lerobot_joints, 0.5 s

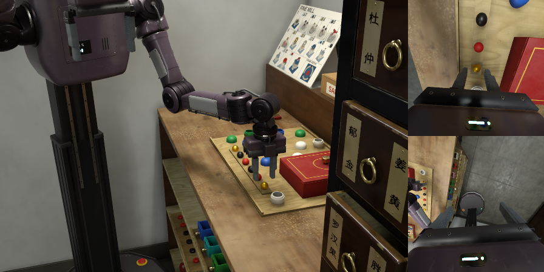R joints 148 9 -136 78 -77 62 141, 523 -126 1341, 0 0 -100, 0 -100 0, 110. L joints 23 5 3 77 19 -101 135, 562 300 918, 0 0 -100, 38 92 0, 40. Torso joints 852. Base. Camera 1365 -494 1521, -74 54 -39, 60 80 -4
{"right_j1.pos": 148.3, "right_j2.pos": 9.0, "right_j3.pos": -136.4, "right_j4.pos": 77.6, "right_j5.pos": -77.4, "right_j6.pos": 61.9, "right_j7.pos": 140.6, "right_grip.pos": 100, "left_j1.pos": 23.1, "left_j2.pos": 4.7, "left_j3.pos": 2.8, "left_j4.pos": 76.9, "left_j5.pos": 18.5, "left_j6.pos": -100.5, "left_j7.pos": 134.8, "left_grip.pos": 37, "t1.pos": 851.7, "forward.pos": 0.0, "left.pos": 0.0, "turn_left.pos": 0.0}

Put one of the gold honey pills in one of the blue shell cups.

{"right_j1.pos": 148.3, "right_j2.pos": 9.0, "right_j3.pos": -136.4, "right_j4.pos": 77.6, "right_j5.pos": -77.4, "right_j6.pos": 61.9, "right_j7.pos": 140.6, "right_grip.pos": 100, "left_j1.pos": 23.0, "left_j2.pos": 4.3, "left_j3.pos": 3.2, "left_j4.pos": 75.3, "left_j5.pos": 18.6, "left_j6.pos": -98.9, "left_j7.pos": 134.5, "left_grip.pos": 33, "t1.pos": 851.7, "forward.pos": 0.1, "left.pos": 0.1, "turn_left.pos": 0.0}
